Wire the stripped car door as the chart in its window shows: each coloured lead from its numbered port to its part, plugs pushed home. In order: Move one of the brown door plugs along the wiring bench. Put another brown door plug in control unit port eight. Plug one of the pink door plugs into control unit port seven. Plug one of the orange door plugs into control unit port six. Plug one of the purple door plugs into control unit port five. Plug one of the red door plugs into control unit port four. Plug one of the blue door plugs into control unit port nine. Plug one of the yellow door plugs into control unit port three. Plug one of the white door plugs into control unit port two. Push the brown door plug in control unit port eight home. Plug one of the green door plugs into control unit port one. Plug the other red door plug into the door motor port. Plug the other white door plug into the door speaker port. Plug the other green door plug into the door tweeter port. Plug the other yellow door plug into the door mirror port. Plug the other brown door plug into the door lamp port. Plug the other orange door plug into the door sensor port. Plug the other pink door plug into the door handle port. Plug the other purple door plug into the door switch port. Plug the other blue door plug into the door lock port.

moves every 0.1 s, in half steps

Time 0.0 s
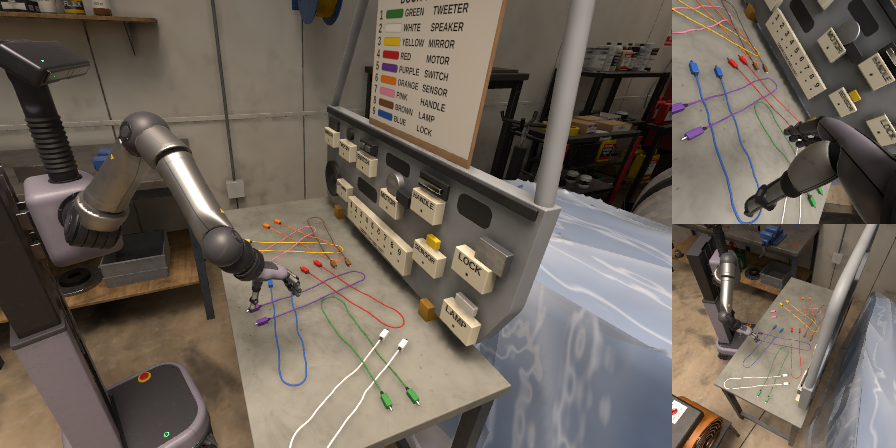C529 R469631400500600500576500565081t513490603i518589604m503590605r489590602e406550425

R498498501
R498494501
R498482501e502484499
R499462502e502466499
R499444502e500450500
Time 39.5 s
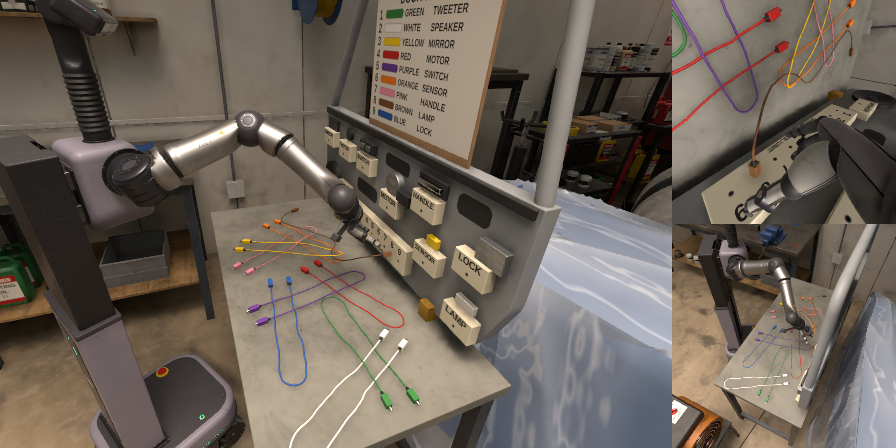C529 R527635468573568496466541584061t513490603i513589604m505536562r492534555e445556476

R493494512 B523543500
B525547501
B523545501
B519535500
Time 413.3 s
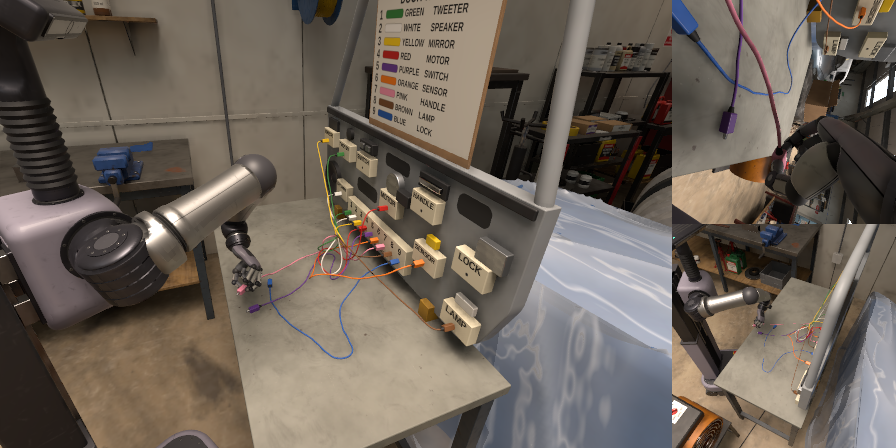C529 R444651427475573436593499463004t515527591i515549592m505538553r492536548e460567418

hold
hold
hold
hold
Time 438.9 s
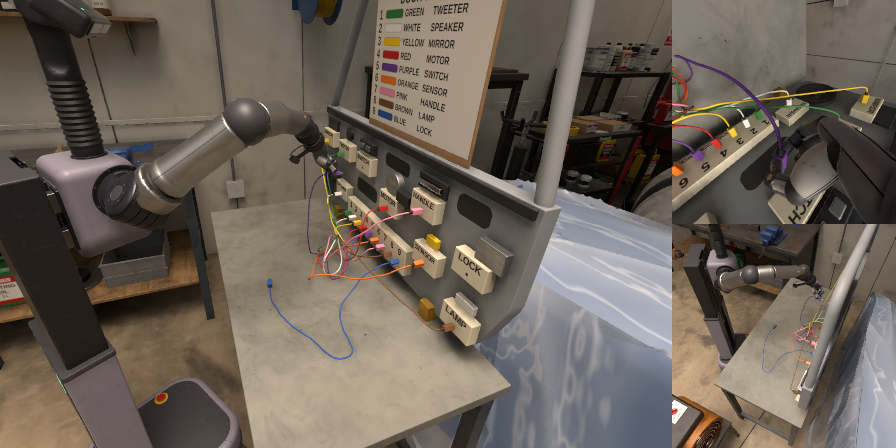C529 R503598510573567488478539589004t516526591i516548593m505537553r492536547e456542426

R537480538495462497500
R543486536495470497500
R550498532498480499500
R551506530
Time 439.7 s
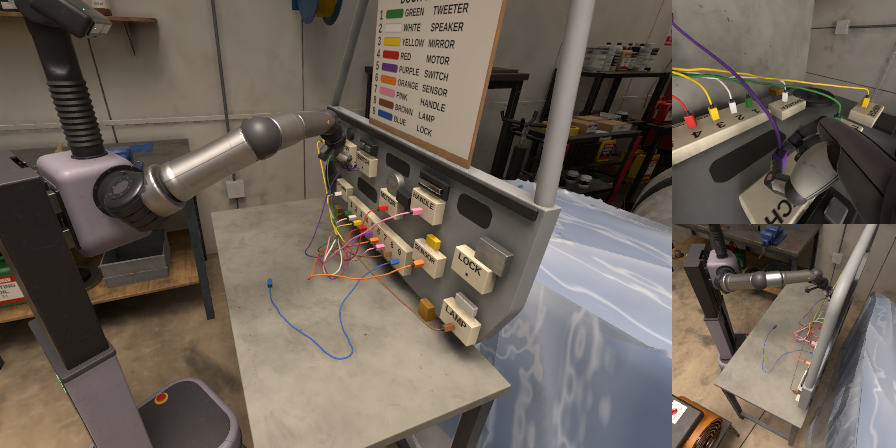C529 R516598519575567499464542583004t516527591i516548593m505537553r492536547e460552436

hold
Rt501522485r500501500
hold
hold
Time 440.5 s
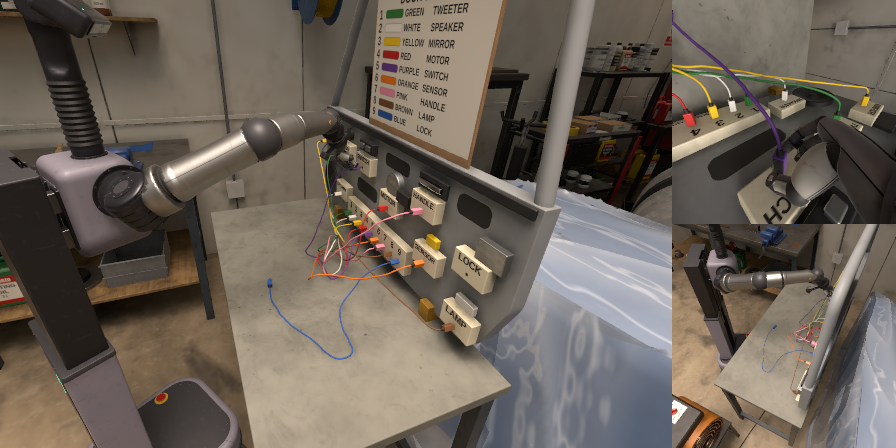C529 R517598520574567500463542583004t514527591i516548593m505537553r492536547e460553437

R507498504
R507498504
R507498502
R505496503
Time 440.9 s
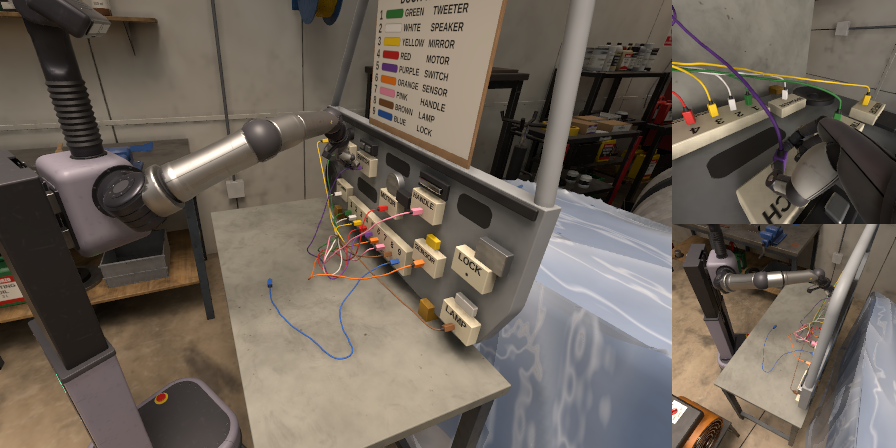C529 R518598520574567500462542583004t514527591i516548593m505537553r492536547e460555439

R505498503
hold
hold
R509500504
R514500505
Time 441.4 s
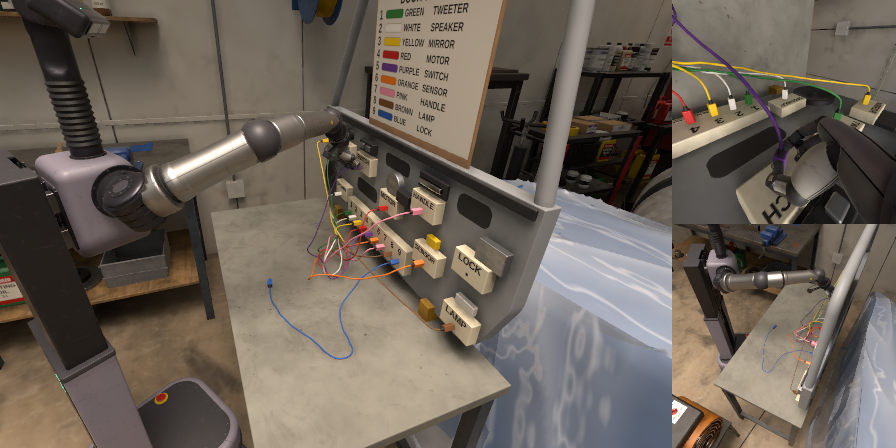C529 R519598521574567500462542583004t514527591i516548593m505537553r492536547e460555440

R519500508
R522502506
R525504508
R527506507
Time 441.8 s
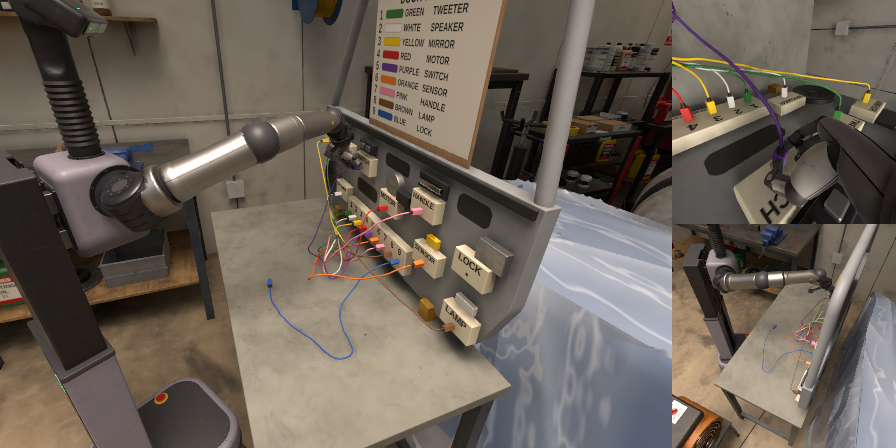C529 R520598521574567500462542583004t516527590i516548593m505537553r492536547e459557442

R526506505
hold
hold
Rt502522485
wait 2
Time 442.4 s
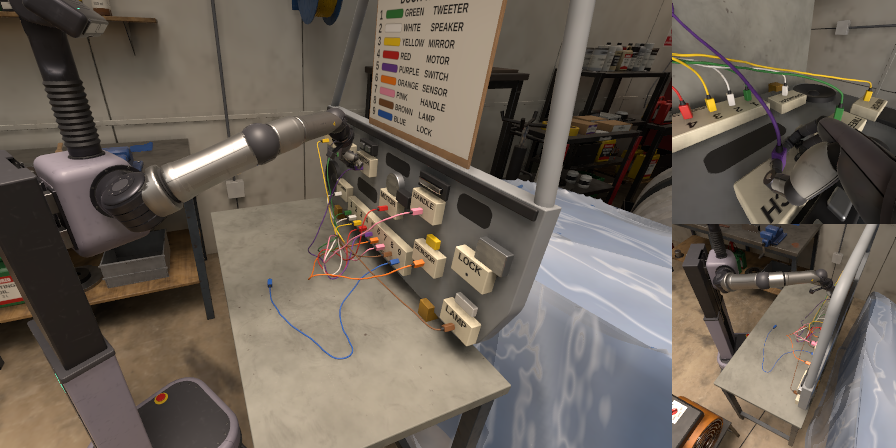C529 R521598522574567500462542582004t517527590i516548592m505537553r492536547e459558443

R507500502t501520489i504481486
R498496501t500509496i501491495
R492490502t500499500i500501500
R485480500t500498500i500502500
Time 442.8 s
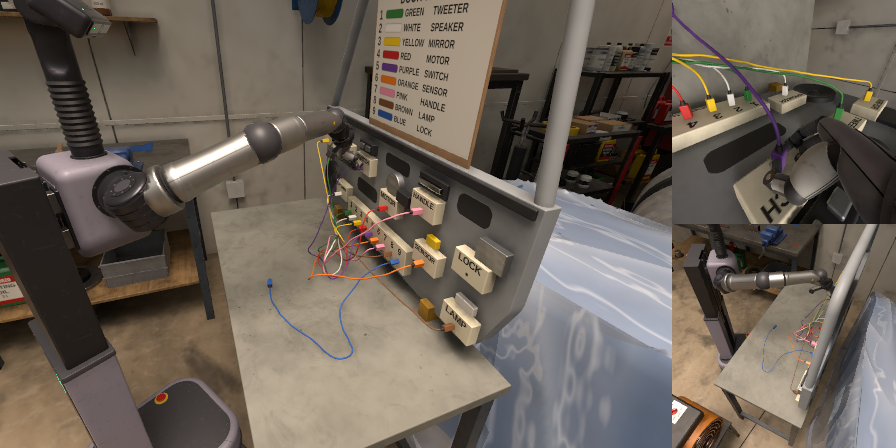C529 R521598522574567500462542582005t517526591i515549593m505537553r492536547e459557442

R467464499t500497500i500503500e498476478
R446452491t500496500i500504500
R432448485t499492501i499510499m500499504r500499503
R430452477t498496500i499508499m500499506r500498505
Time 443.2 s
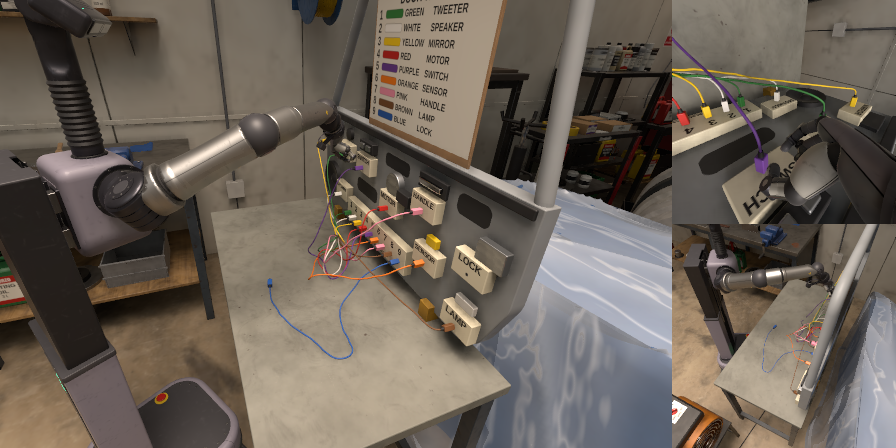C529 R513590521574567500462542583015t516519591i515557592m505537555r492536548e459551437

R441464478m500499506r500498506
R456474483m500500505r500499505
R475486490t499501500m500500504r500499504
R486492495
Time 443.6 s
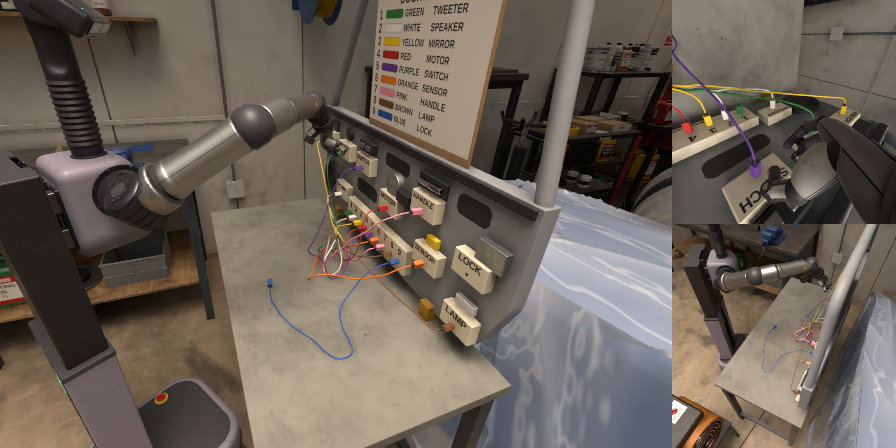C529 R506587518574567500462542583016t514519591i514560592m505536561r492534554e457546432

hold
hold
Ri500499500
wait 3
B503506500
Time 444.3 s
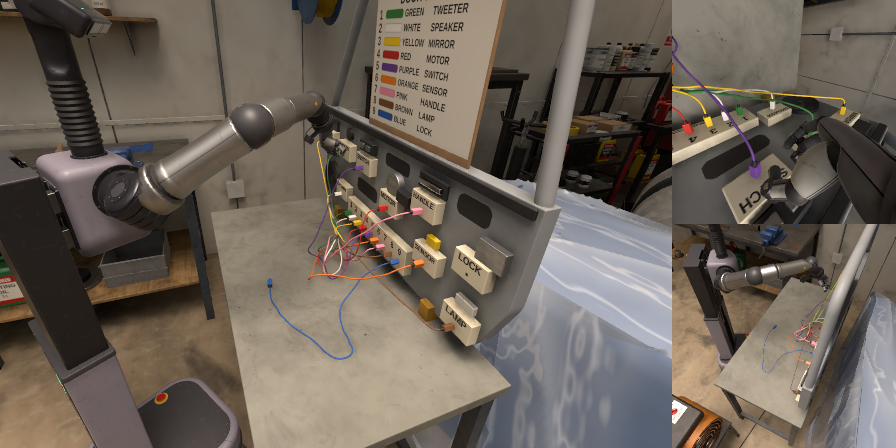C529 R506586518574567500462542583015t514520591i514559592m505536562r492533555e457545431

B509517500
B516529500
R493500512 B522540500
B526549499
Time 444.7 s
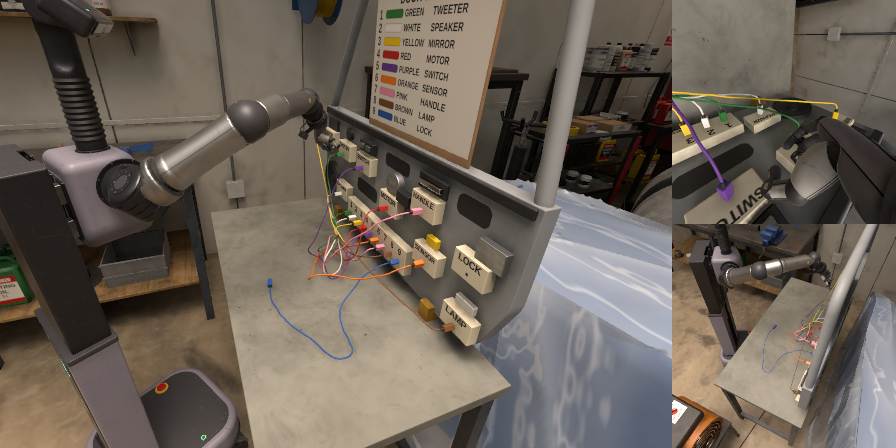C529 R500586531574567500462542583015t514520591i514559592m505536562r492533555e452545443

B529555499
B531557499
B531557499
B529554499
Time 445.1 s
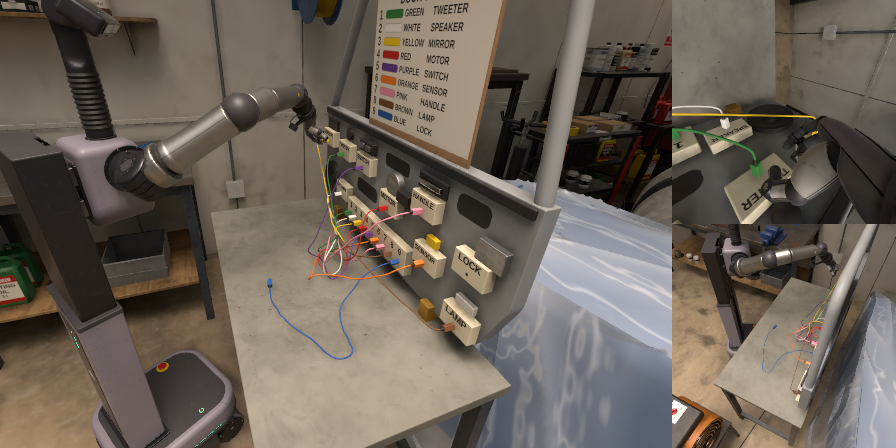C529 R490587556574567499463542583015t514520591i514559592m505536562r492533555e442545466

B526549500
B522540500
B516529500
B509517500
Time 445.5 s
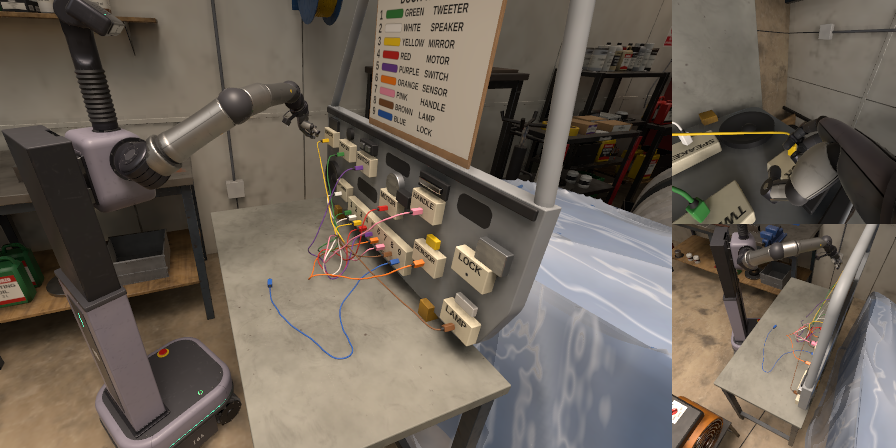C529 R483587573574567499463542583015t514520591i514559592m505536562r492533555e435545484

hold
hold
hold
hold
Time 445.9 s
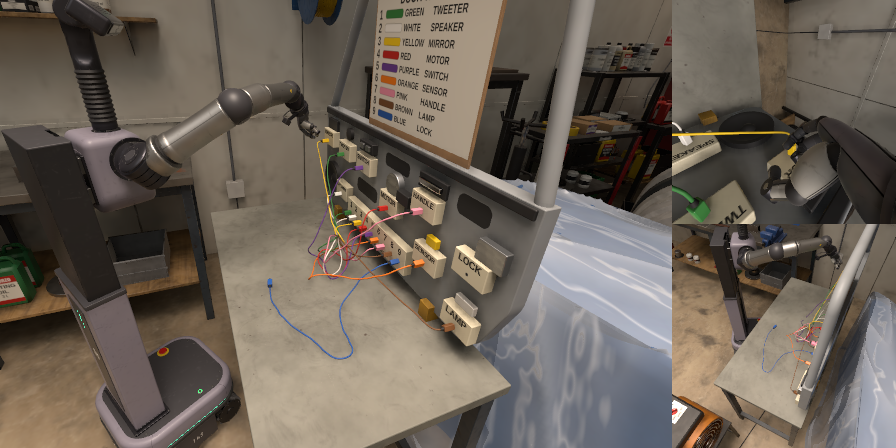C529 R483586572574567499463542583015t514520591i514559592m505536562r492533555e434545486

hold
hold
hold
hold
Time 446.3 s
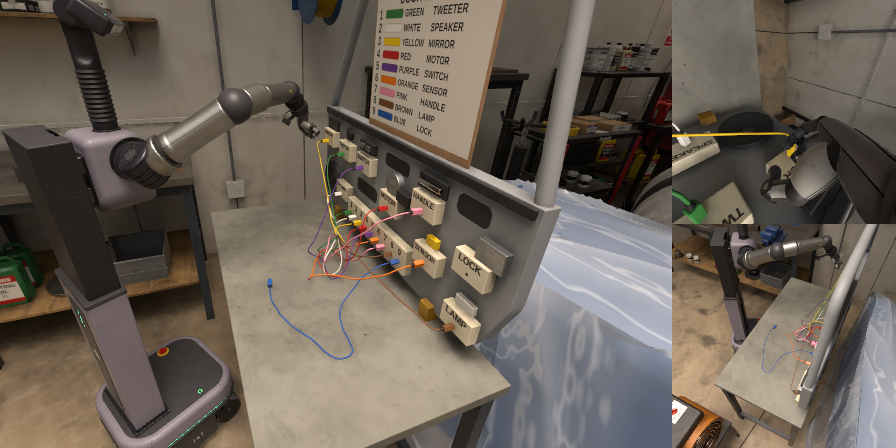C529 R483587572574567499463542583015t514520591i514559592m505536562r492533555e434545486

R515500463
R535504429501502496500
R563512403
R580520404501502496500
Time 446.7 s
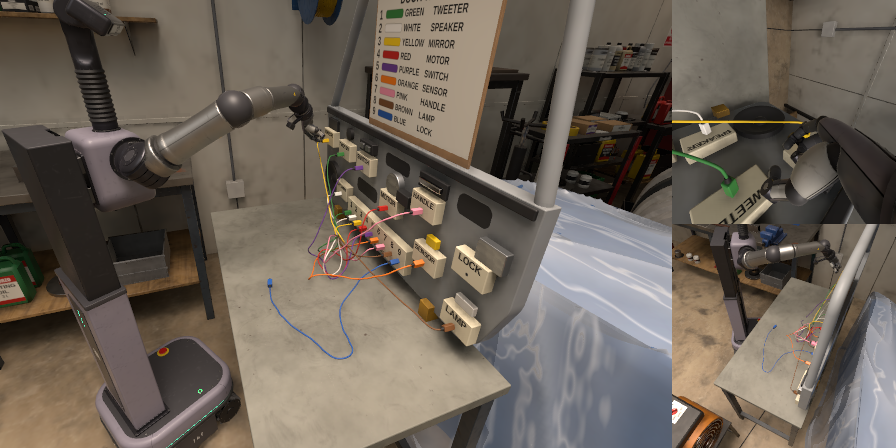C529 R490588561575566499464542583015t514520591i514559592m505536562r492533555e436546478

R582528441501502498500
R572532481
R552532507
R536528509
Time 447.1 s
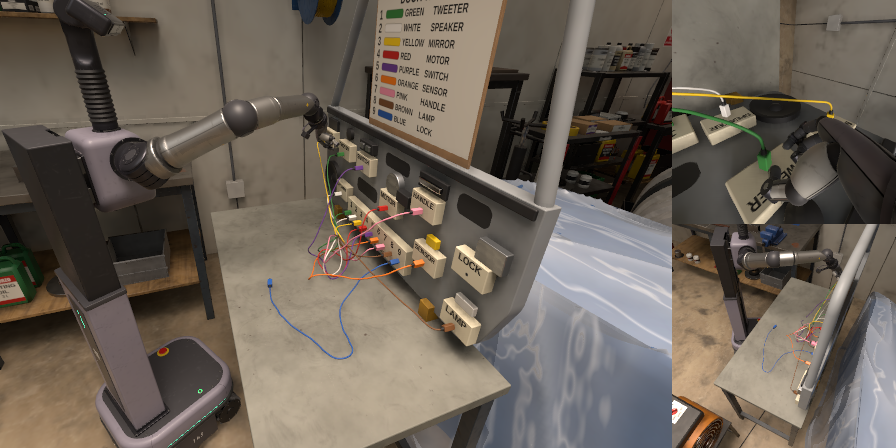C529 R502593557575566499465542584015t514520591i514559592m505536562r492533555e439551476

R525526502
R519522495
R514518496
R510514497
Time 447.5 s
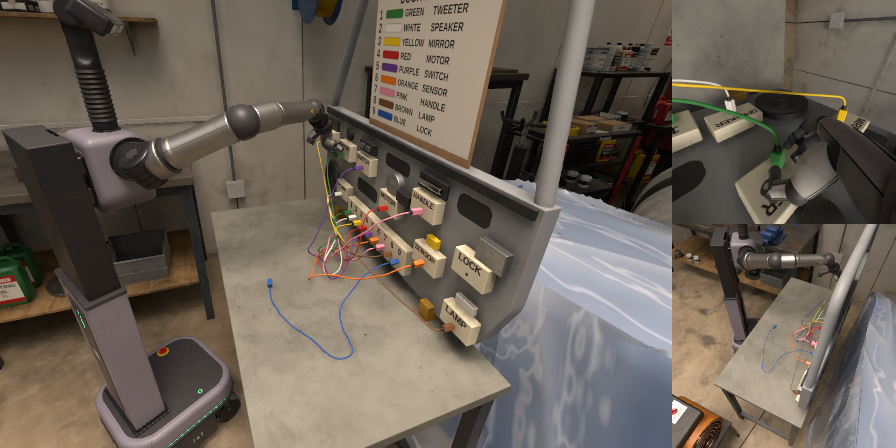C529 R506597556576566499465542584015t514520591i514559592m505536562r492533555e440554478

hold
hold
hold
hold
Rt500505500i500495500
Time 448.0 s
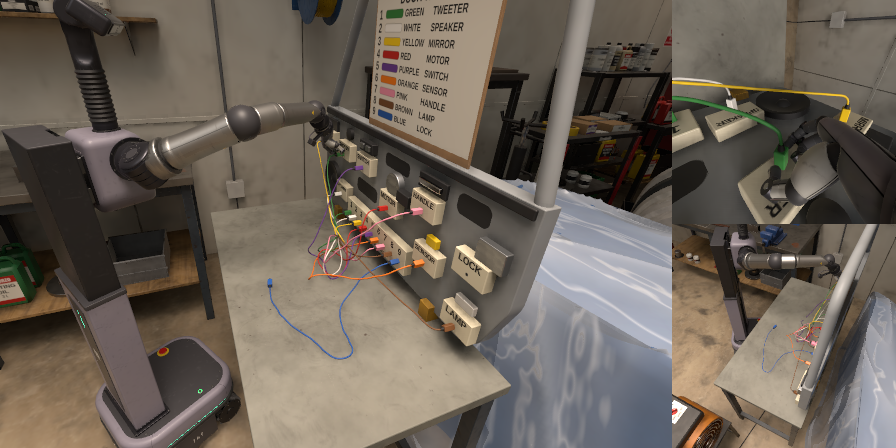C529 R506598556576565499465542584015t514520591i514558592m505536562r492533555e440554479

hold
Ri500495500
Ri501495500
Rt501502500i501495500
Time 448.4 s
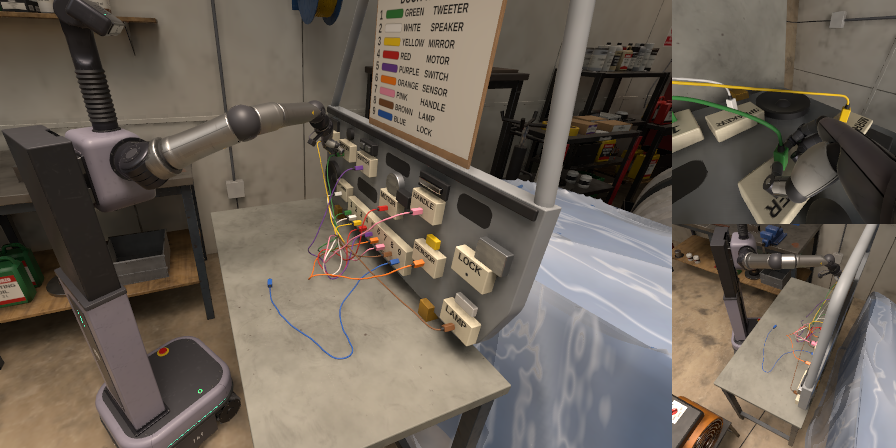C529 R506598556576565499465542584007t514525591i515552592m505536562r492533555e440554479

Rt500502500i500499500
Rt500503500i500501500
Rt500503499
Rt500503499
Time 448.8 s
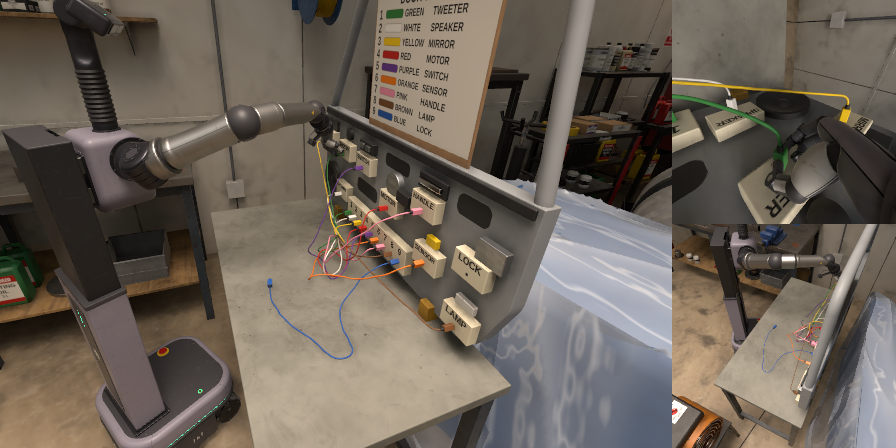C529 R506598556576565499465542584004t514528591i515553592m505536562r492533555e440554479

Rt501502498i501495498
Rt501511494i502486493m500500498r500501498
Rt502518488i504480486m500500497r500500497
Rt503520487i505479485
Rt503521487m500500497r500500498
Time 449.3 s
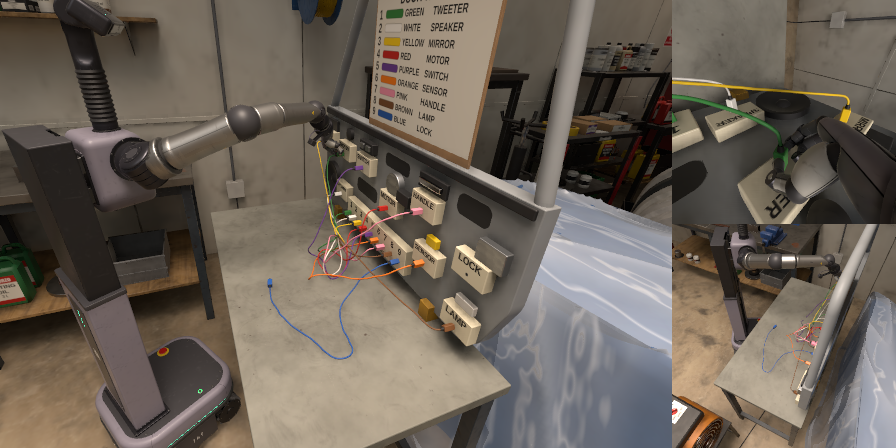C529 R506598557576565499465542584003t515529590i515551592m505536560r492534553e440554479

Rr500500498
Rt503521486i505478484m500500497r500500498
Rr500500498
hold
Rm500500498r500500498
hold
R500498500
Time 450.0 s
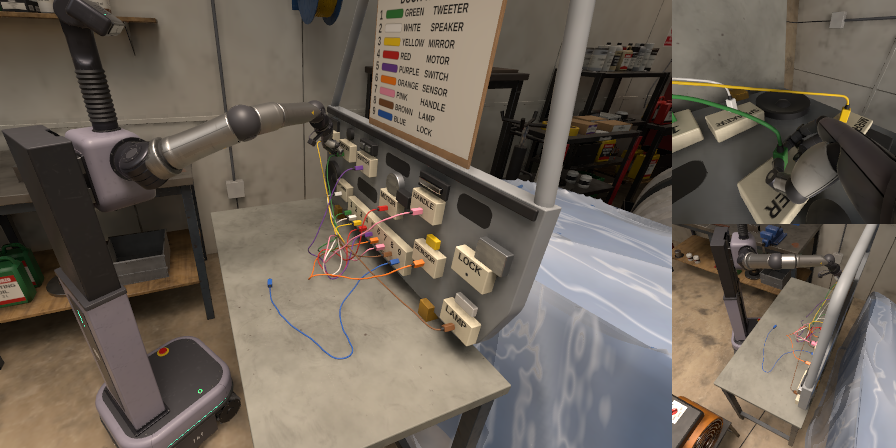C529 R506598557576565499465542584002t515529590i515551592m505536555r492534549e440554479

R502498501m500501498r500501499
R507498502
R511498503
R514498505
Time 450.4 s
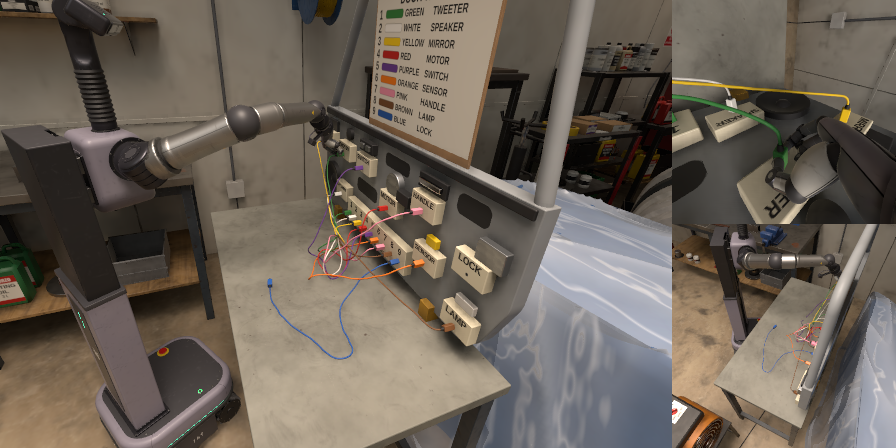C529 R506598557576566499465542584003t516529590i515551592m505537553r492535548e440555479

R518498506r500501499
R520498505
hold
hold
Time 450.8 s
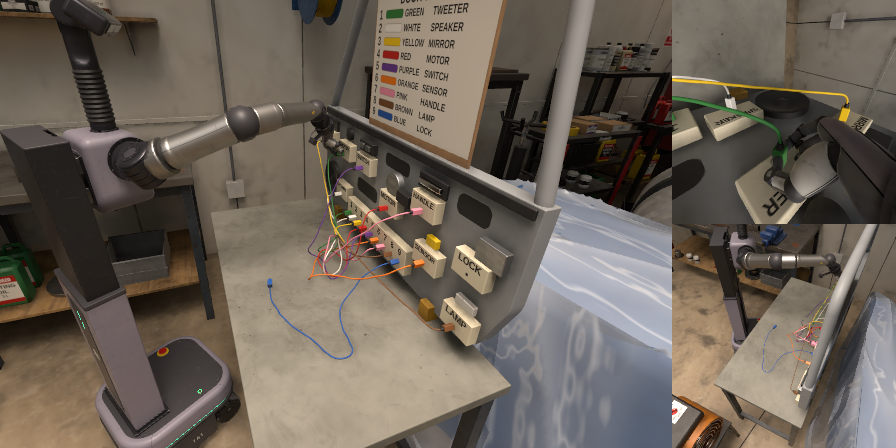C529 R507598557575566499464542583003t518529590i515551592m505537553r492536547e440556481

R516500504
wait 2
R506500500t500511494i502488493
R498498499t499500500i500499500
R492492500t500498500i500501500
